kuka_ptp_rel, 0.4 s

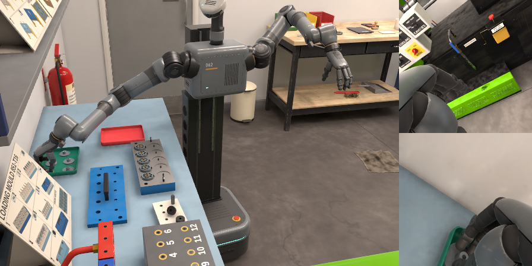R joints -23 55 30 75 24 -75 75, 225 -831 25, 1 1 -100, -26 -97 -1, 11, tips 17 32 124, 25 60 124, 6 58 125, -13 40 67. L joints 62 142 -51 138 112 -49 28, 424 405 330, -1 0 -100, -100 -7 1, 96, tips 17 13 122, 29 -106 123, 6 -107 125, -18 -107 121. Torso joints 642. Base. Camera 1753 -730 928, -83 32 -46, 35 94 1

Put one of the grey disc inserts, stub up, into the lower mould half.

R: PTP_REL {A1 -0.65, A2 0.14, A3 1.02, A4 1.42, A5 0.22, A6 -1.20, A7 -0.17}
R: GRIP(8.2)
R: SET_thumb({thumb_x 0.0, thumb_y -1.4, thumb_z -0.2})
R: SET_index({index_x -0.4, index_y -3.0, index_z -0.3})
R: SET_middle({middle_x 0.0, middle_y 1.7, middle_z -0.3})
L: PTP_REL {A1 0.08, A2 0.13, A3 -0.21, A4 -0.05, A5 0.14, A6 0.10, A7 -0.28}
